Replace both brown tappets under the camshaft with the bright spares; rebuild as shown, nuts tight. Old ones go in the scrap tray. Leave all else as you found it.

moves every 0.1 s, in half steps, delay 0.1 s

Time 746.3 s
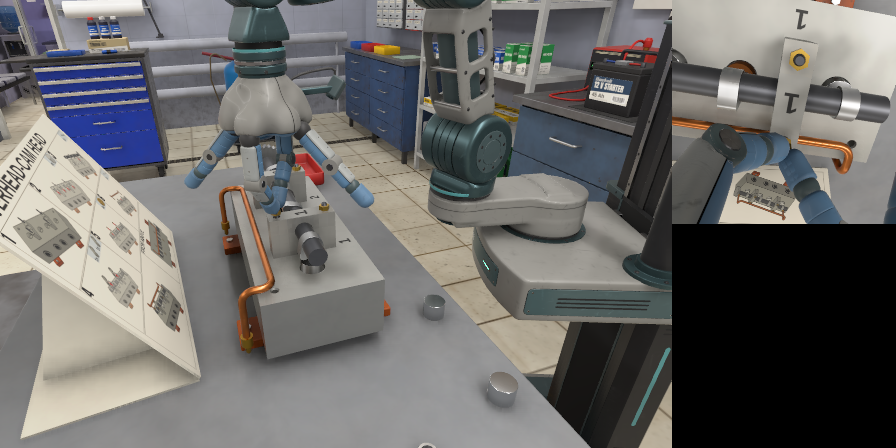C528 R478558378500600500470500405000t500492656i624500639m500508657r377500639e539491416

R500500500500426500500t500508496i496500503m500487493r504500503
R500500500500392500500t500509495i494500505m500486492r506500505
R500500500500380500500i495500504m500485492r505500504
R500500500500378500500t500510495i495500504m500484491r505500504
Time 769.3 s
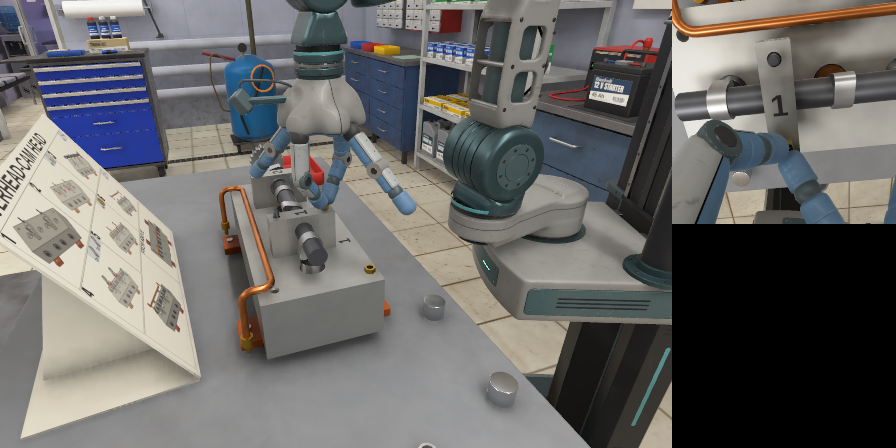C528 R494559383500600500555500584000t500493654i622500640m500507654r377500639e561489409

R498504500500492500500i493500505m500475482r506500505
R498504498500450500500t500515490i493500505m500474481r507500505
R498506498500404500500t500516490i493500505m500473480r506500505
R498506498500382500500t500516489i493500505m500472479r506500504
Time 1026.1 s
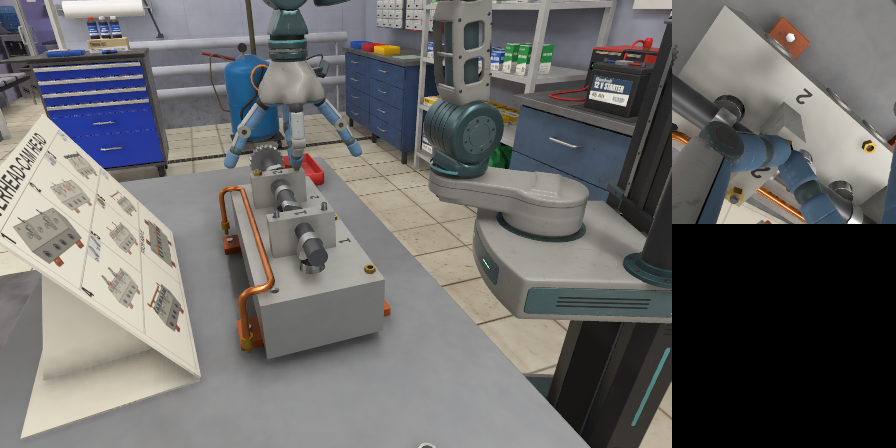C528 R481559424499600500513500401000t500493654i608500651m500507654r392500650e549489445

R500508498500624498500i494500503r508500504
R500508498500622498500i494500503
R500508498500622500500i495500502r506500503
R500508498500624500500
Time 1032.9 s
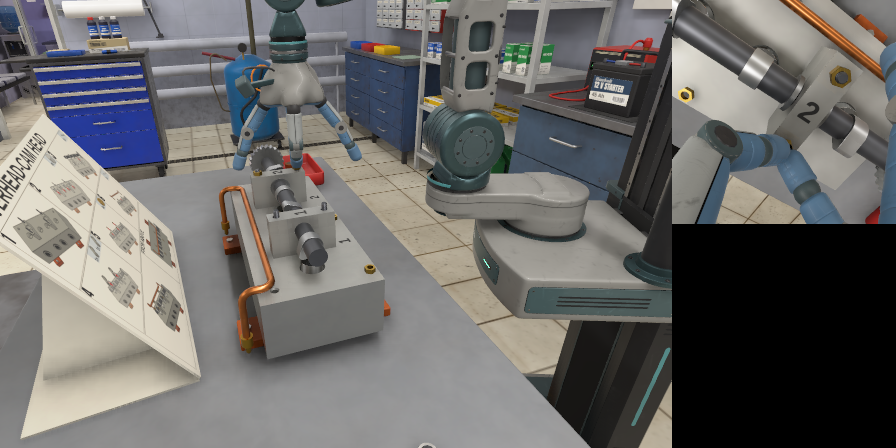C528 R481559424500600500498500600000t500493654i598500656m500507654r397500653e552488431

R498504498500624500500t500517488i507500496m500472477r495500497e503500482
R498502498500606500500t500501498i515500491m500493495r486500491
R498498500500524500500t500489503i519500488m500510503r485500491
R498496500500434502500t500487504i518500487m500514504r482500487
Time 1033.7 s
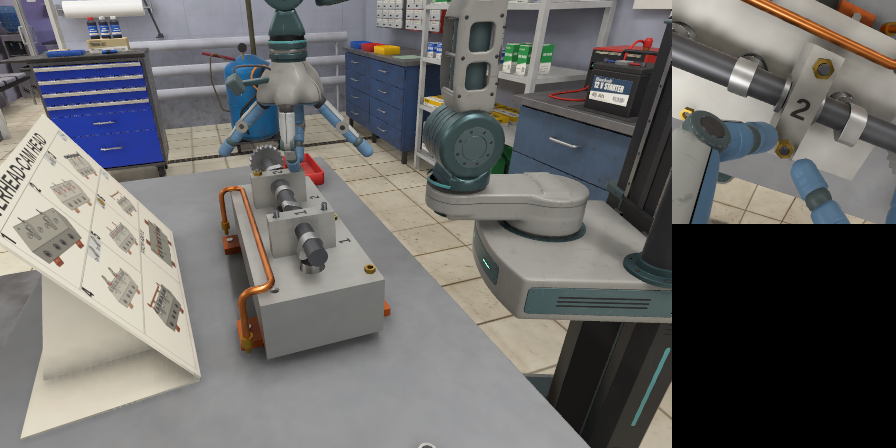C528 R481559423500600500496500600022t500480657i623500639m500521658r377500639e552488431

R500500500500378500500
R500500500500378500500m500499500
R500500500500378500500
R500500502500380500500
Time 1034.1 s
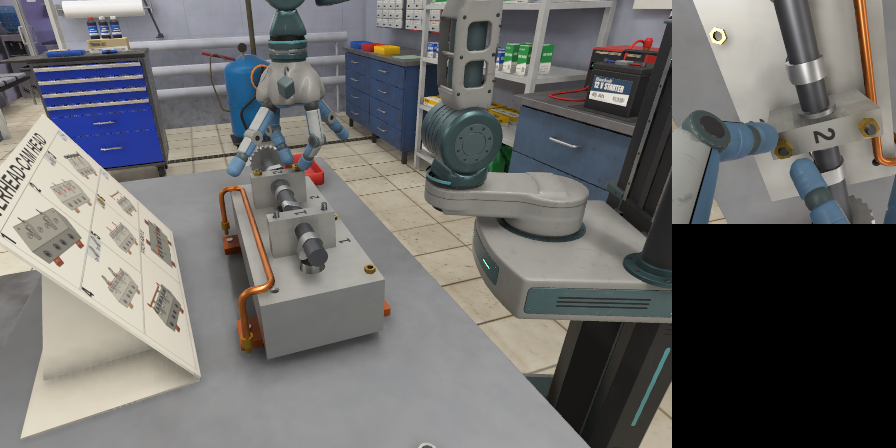C528 R481559423500600500419500559020t500480657i624500638m500520657r376500638e552488435

R500500500500380500500
R500500500500378500500
R500500500502378500500
R500500500502380500500
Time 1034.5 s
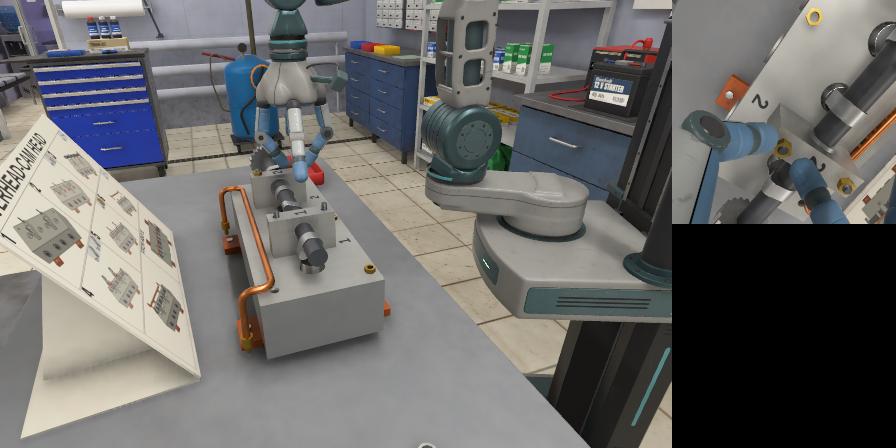C528 R481559423500600500404500473020t500480657i624500638m500520657r376500638e551488439

R500500500500380500500
R500500500500378500500
R500500502500378500500
R500500500500378500500
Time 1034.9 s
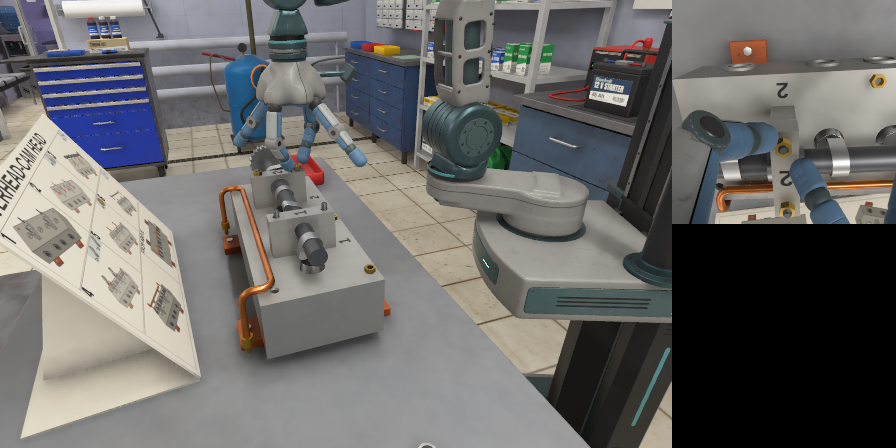C528 R481559423500600500460500408020t500480657i624500638m500520657r376500638e550489443

R500500500500380500500
R500500500502380500500
R500502500502378502500
R500504500500378500500t500504500m500495500
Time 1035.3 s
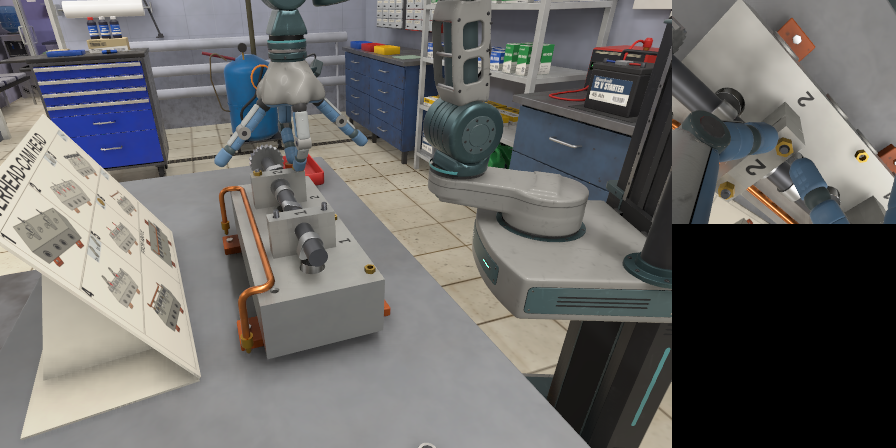C528 R481559423500600500547500412020t500480657i624500638m500520657r376500638e549489445

R500504500500380500500
R500502500500388500500t500504500m500495500
R502500500500428500500t500504500m500495500
Rt500504500m500495500
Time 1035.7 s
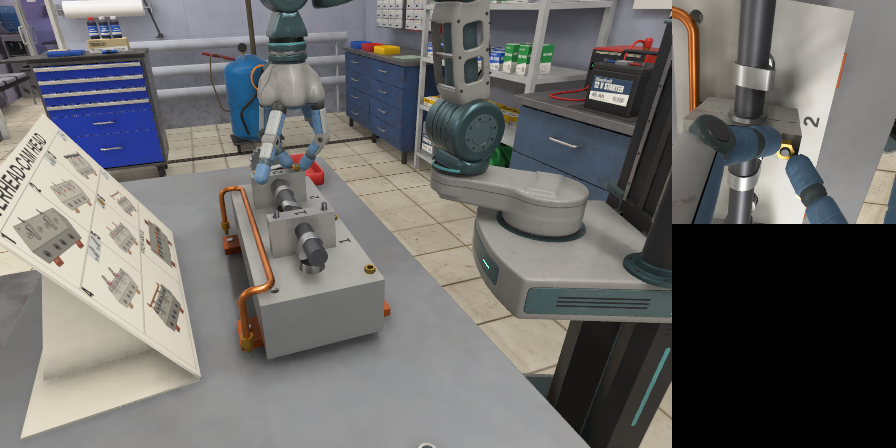C528 R481560423500600500597500475011t500485657i624500638m500515658r376500638e549489447

R500500500500496502500t500504500m500495500
Rt500505497i499500501m500492495
Rt500504497i498500502r501500501
Rt500506497m500490495r502500502
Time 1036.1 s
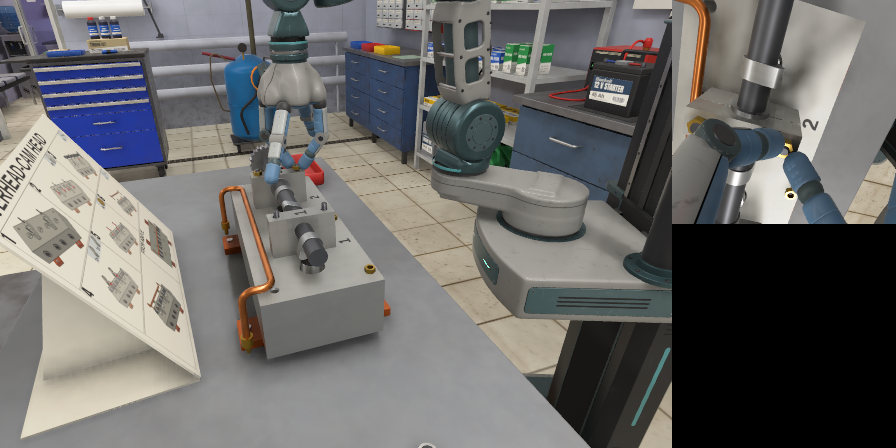C528 R481559423499600500598501480005t500488657i624500638m500512657r376500638e549489447

R498504500500528498500t500504499i498500502m500493497
R498506500500576498500t500504499i498500502m500494498r502500502
R498508500500610500500t500503499i498500502m500494498r502500502e500500500
R500508500500622500500t500503499i498500502m500493497r502500502
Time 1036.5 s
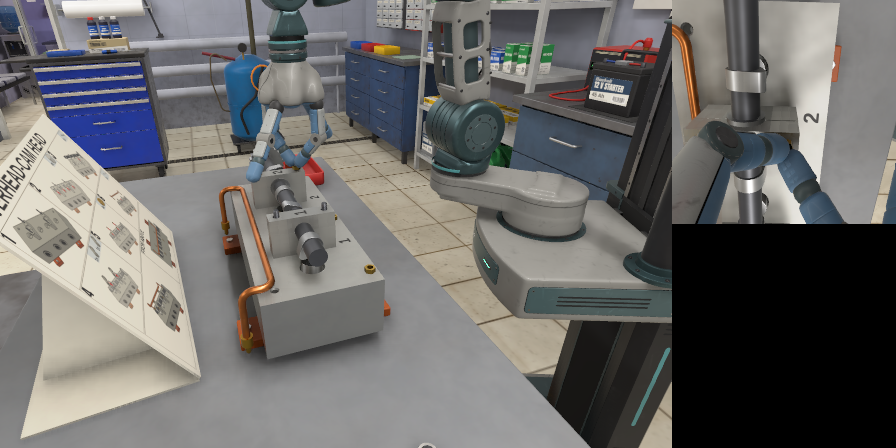C528 R481559423500600500585500448000t500492655i621500641m500507655r378500640e549489447

R500508500500624500500t500503499m500492496
R500508500500624498500t500504498m500491495r502500501
R500508500498622498500t500505497i499500501m500490494
R500510500498622498500t500506496m500489493r502500502
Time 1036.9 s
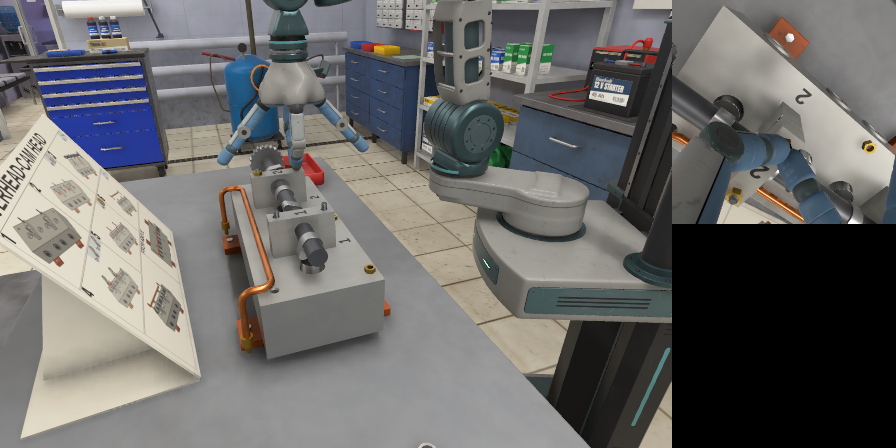C528 R481559423499600500513500401000t500492655i620500642m500506655r381500642e549489446

R500508500500624498500t500507496i498500501m500487492r505500504
R500508500500624498500
R500508500500624498500t500508496i498500501m500485491r503500502
R500508500500622500500t500509495i494500504m500484490r502500502
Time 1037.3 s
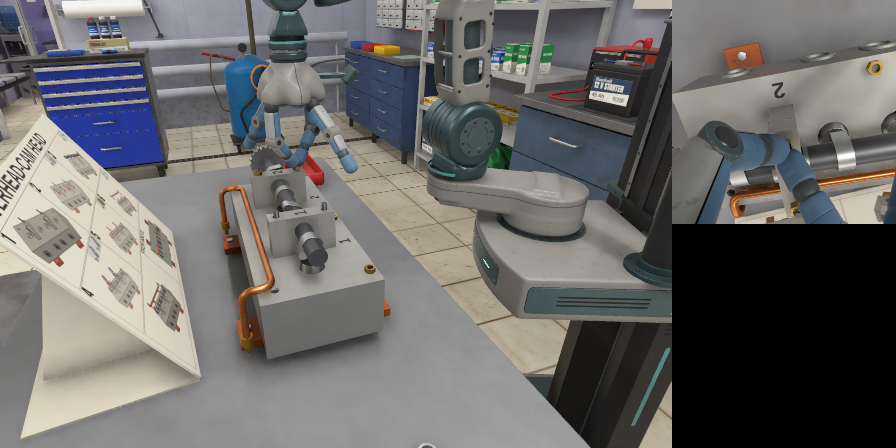C528 R481559423500600500430499428000t500492655i618500643m500506655r385500646e550489443

R502508500500622500500t500510494i495500504m500483489r503500502
R502508500500624498500
R500508498498624498500t500511494i497500503m500481488r501500500
R500508498498622500500t500512493i497500502m500480487r502500501
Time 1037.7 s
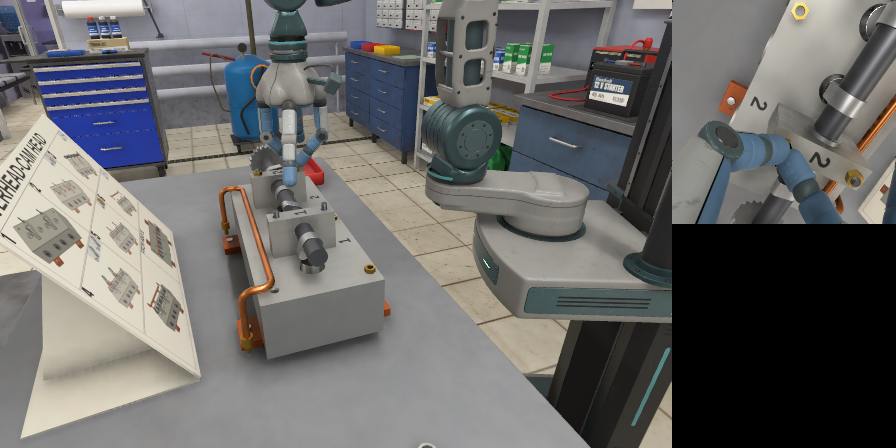C528 R481559424500600500400500510000t500492655i613500647m500506655r388500648e551488439

R500508498500622500500m500479486
R500508498500624498500t500513492i501500499m500478485r502500502
R500508498500624498500t500514492i498500501m500477484r502500502e501502482
R500508498500622500500t500515491m500476483r502500501e503502484
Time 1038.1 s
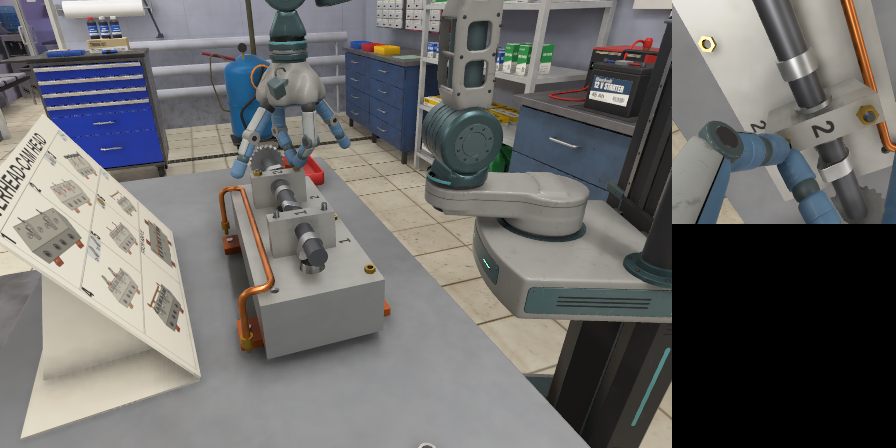C528 R481559424500600500445500584000t500492655i611500648m500506655r390500649e552488435

R500508498500622500500t500516490i497500502m500475482r501500500
R498508498498624500500m500474481
R498506498498624500500t500514491i499500500m500477483r498500499
R498504498500624500500t500504497i507500495m500491493r492500495
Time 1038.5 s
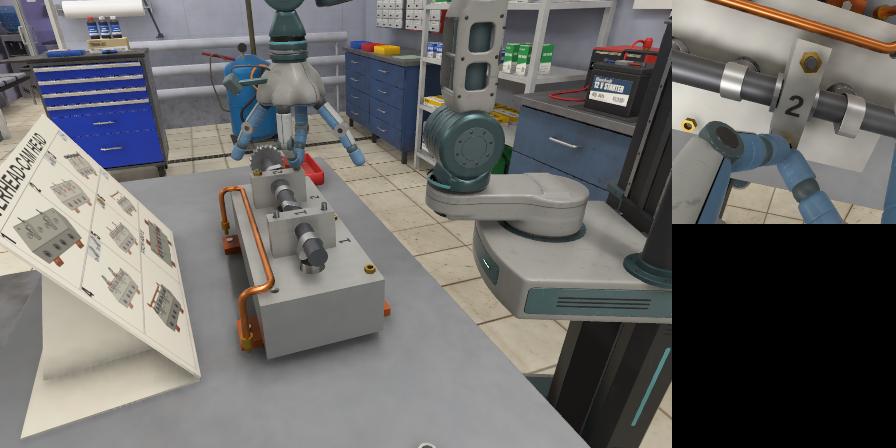C528 R481559424500600500531500595000t500492655i608500650m500506655r391500649e552488431

R498500498500570500500t500493501i513500490m500507500r488500491
R498498498500474500500t500488503m500513503r488500491
R500496500500404502500t500486504i509500493m500514503
R500498500500380502500t500493502m500510503r495500496
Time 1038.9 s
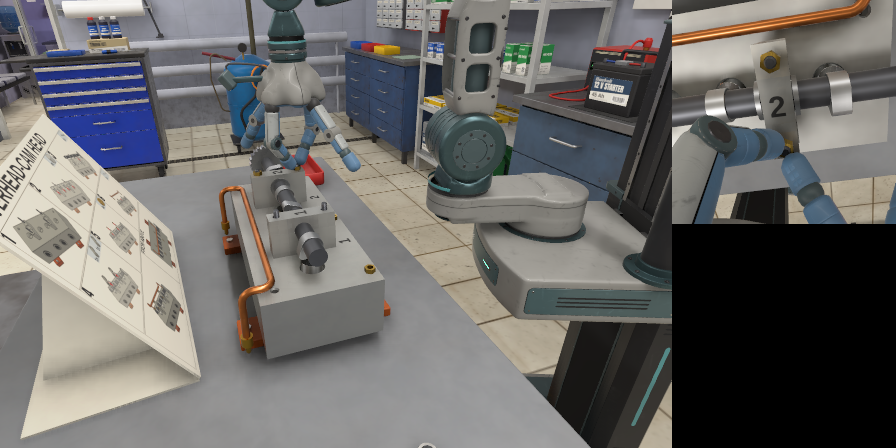C528 R481559423500600500549500587011t500484657i619500642m500514656r379500641e552489428

R500500500500378500500i504500497m500504501
R500500500500378500500t500501500
R500500502500378500500
R500500502500378500500m500499500e494500528
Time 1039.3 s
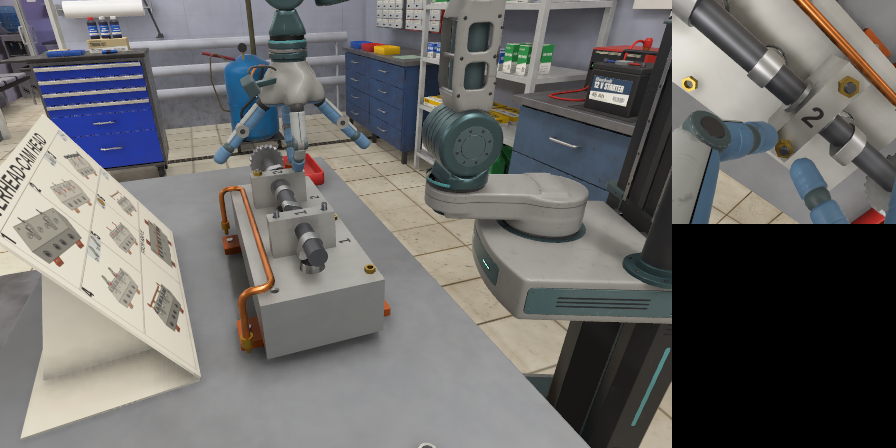C528 R481559423500600500463500593021t500480658i624500638m500520658r376500638e552489433

R500500500500378500500
R500500500500380500500
R500500500500380500500
R500500500500378500500
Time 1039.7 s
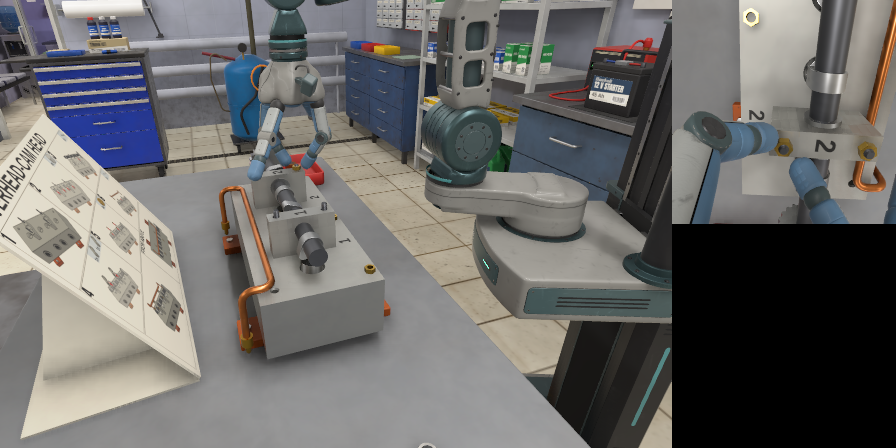C528 R481559423500600500404500529020t500481658i624500638m500519658r376500638e551489438

R500500500500378500500
R500500500500380500500
R500500500500380500500
R500500500500378500500
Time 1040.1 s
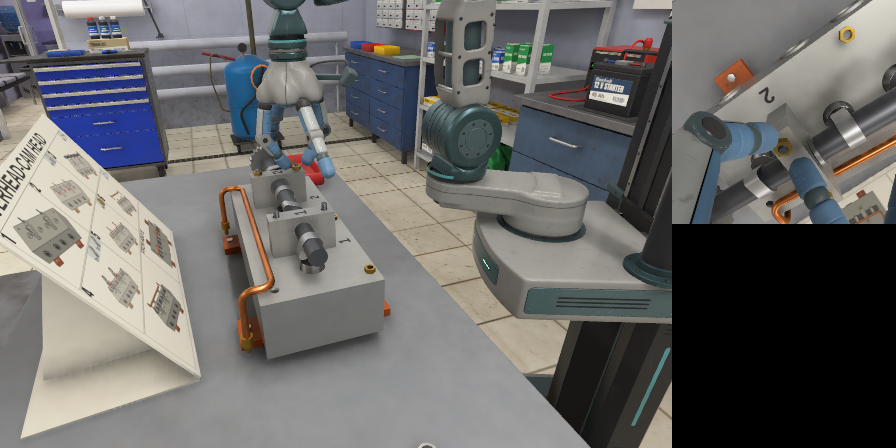C528 R481559423500600500417500444019t500481658i624500638m500519658r376500638e550489441

R500500500500378502500
R500500500500378502500
R500500500502380500500
R500500500502380500500
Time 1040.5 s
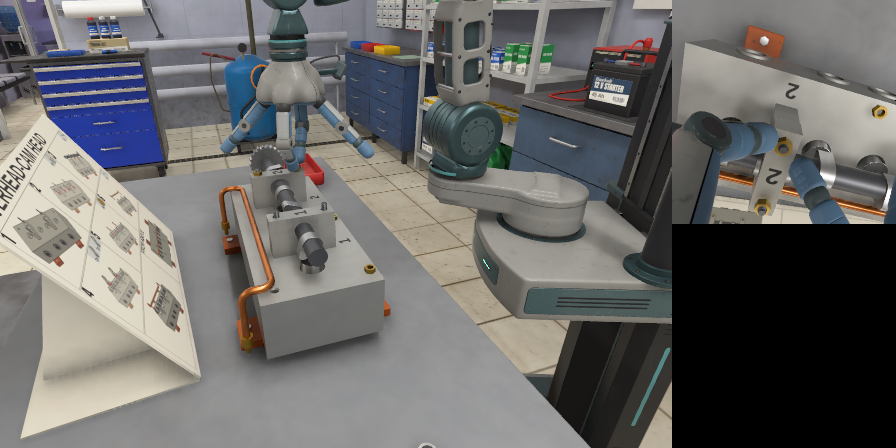C528 R481559423500600500493500400019t500481658i624500638m500519658r376500638e550489444

R500502500500378500500
R500504500500378500500
R500504500500380502500t500506500m500495500
R500502500500380502500
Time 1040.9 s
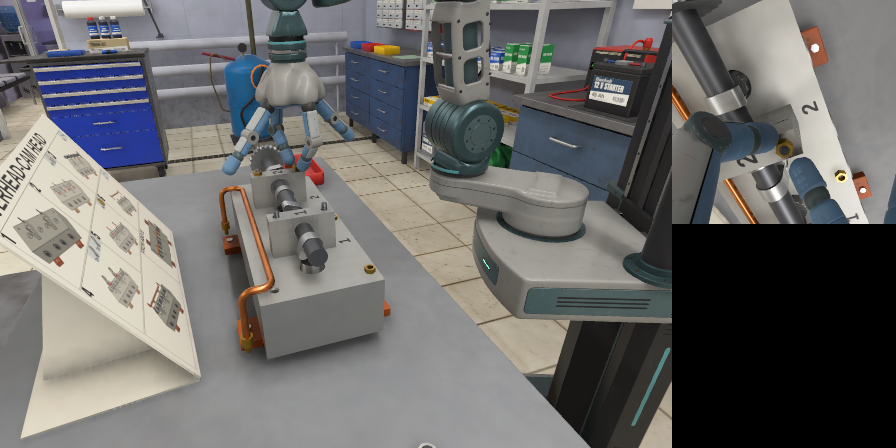C528 R481560423500600500573500432019t500481658i624500638m500519658r376500638e549489446

R500500500500406500500t500506500m500495500
R500500500500452500500t500506500m500495500
Rt500506500m500495500
Rt500506497m500491496
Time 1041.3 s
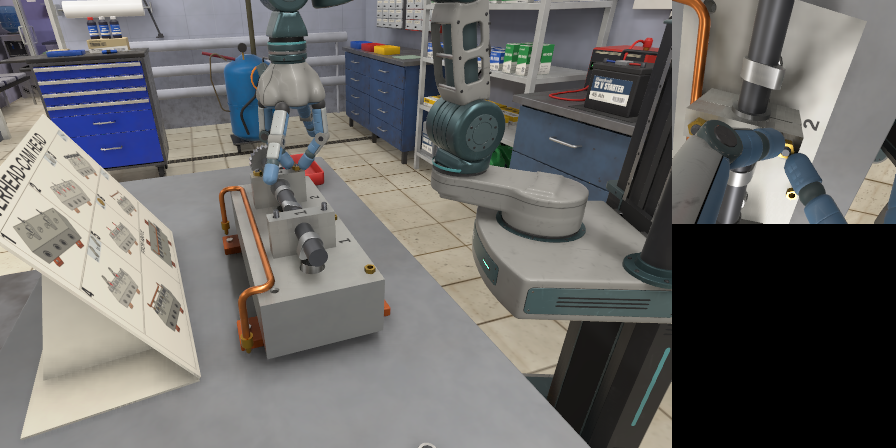C528 R481560423500600500598500480007t500488658i624500638m500514658r376500638e548490447

Ri498500502m500492495r502500501
R500504500500510500500i497500502r502500502
R500506500500550500500t500504498i497500503m500494497r503500503
R500508502500596498500i497500502r504500504
